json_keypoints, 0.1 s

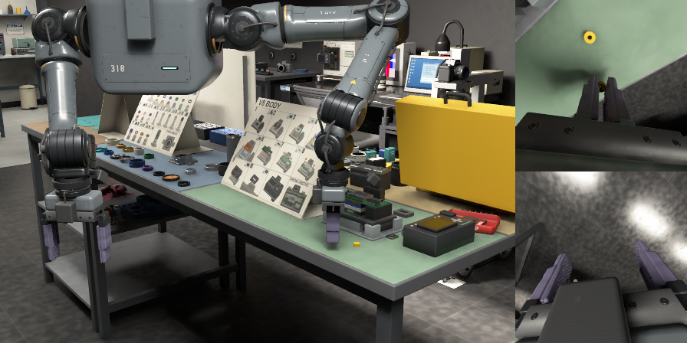R 511 -11 957, 0 0 -100, 0 -100 0, 94. L 252 470 913, 0 0 -100, 100 2 0, 13. Base. Camera 1501 492 1393, -96 -15 -26, -15 99 -2
{"right": {"points": [511.0, -10.5, 1076.8, 511.0, 46.5, 956.8, 511.0, -67.5, 956.8]}, "left": {"points": [251.4, 469.3, 1033.3, 268.1, 469.8, 913.4, 235.3, 469.2, 913.3]}, "base": [0.0, 0.0, 0.000]}

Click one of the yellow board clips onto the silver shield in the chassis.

{"right": {"points": [510.9, -10.3, 1076.8, 510.9, 46.7, 956.8, 510.9, -67.3, 956.8]}, "left": {"points": [234.5, 485.4, 1071.9, 244.6, 486.9, 951.9, 224.8, 484.6, 951.9]}, "base": [-0.1, 0.0, 0.000]}
